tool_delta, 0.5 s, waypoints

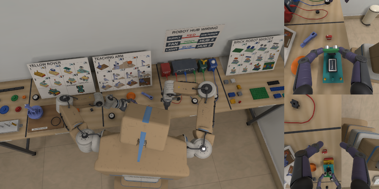R 169 1312 520, 1 100 0, 1 0 -100, 45, tips 0 -31 146, 0 31 146. L -36 1345 527, 76 64 10, 13 0 -99, 37, tips 0 25 145, 0 -28 146. Base. Camera 1437, 0 91 42, 100 -1 0

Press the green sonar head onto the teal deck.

R500500500500500500501i500500500 L500502503501498500485t500466482i500551470 B500500500
